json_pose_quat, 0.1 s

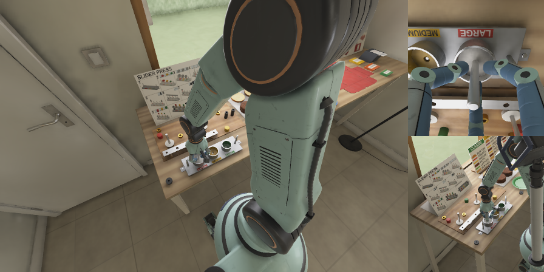R 314 47 72, -1 -1 -100, 53 85 -2, 23, tips 0 -20 146, 17 10 146, -17 10 146. Base. Head -30 55. Camera 34 174 670, 50 -29 -82, -50 -87 0
{"arm": {"position": [0.314, 0.047, 0.072], "rotation": [0.003, -0.276, -0.961, 0.008], "gripper": 0.023, "thumb": [0.000, -0.020, 0.146], "index": [0.017, 0.010, 0.146], "middle": [-0.017, 0.010, 0.146]}, "base": [0.000, 0.000, 0.000], "head": [-0.524, 0.955]}

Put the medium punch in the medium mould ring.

{"arm": {"position": [0.314, 0.047, 0.074], "gripper": 0.024, "thumb": [0.000, -0.019, 0.146]}}
